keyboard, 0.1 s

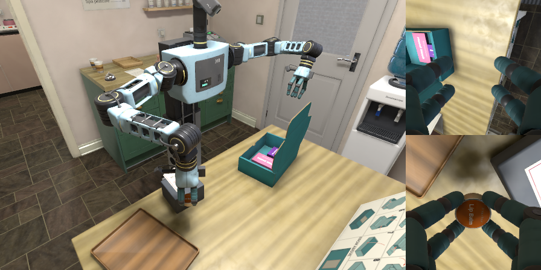R -51 546 473, -1 100 -1, -6 1 100, 18, tips 19 -17 130, 19 17 130, -19 17 130, -19 -18 130. L 449 447 1038, -30 91 -30, 63 42 65, 43, tips 18 30 131, 19 -30 131, -19 -30 130, -19 30 131. Base. Camera 663, -1 55 83, 100 1 0

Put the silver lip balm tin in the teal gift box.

R> d22 w17 q3 x15 L> x1
